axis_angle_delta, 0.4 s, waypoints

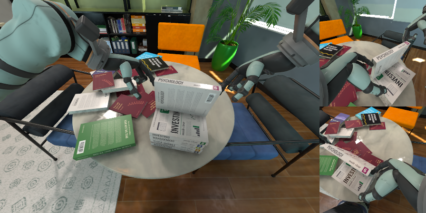R 494 -180 971, -37 60 -71, 85 -9 -52, 38, tips 13 3 104, 15 70 106, 5 37 63. L 536 20 957, -42 -53 -74, -86 50 13, 42, tips 13 -3 104, 14 -77 105, 5 -37 62. Base. Head -3 24. Camera 293 -4 1146, 68 -4 -73, -4 -100 2

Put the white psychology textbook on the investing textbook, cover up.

right position: -5.2 1.5 -1.2; rotation: 0.59 0.59 0.55 0.9; gripper: 4.2; thumb: 0.0 0.0 0.0; index: 0.4 0.8 0.0; middle: 0.0 0.0 0.0
left position: -5.3 0.9 -1.2; rotation: -0.07 0.32 -0.94 1.1; gripper: 4.3; thumb: 0.1 0.0 0.0; index: 0.3 -0.2 0.0; middle: 0.0 0.0 0.0
base: 0.0 0.0 0.0
